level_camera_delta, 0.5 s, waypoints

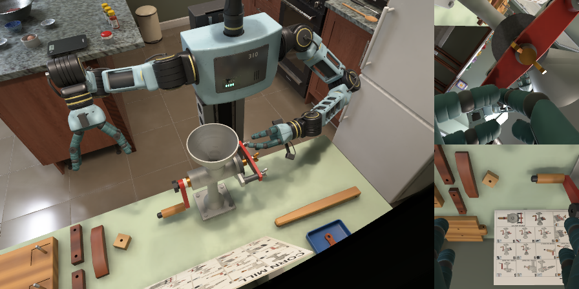R -329 540 443, 18 87 -46, 93 0 37, 112, tips 19 -66 131, 19 66 131, -19 66 131, -19 -66 131. L 74 650 558, -93 0 -36, 23 -77 -60, 0, tips 1 -4 131, 19 -13 106, -19 -13 106, -19 13 106. Base. Camera 832, -4 76 65, 100 5 0

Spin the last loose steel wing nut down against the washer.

R500500501500500500500t500500500i500500500m500500500r500500500 L489524529500500500500t499504501i500500500m500500501r500501501 B500500500
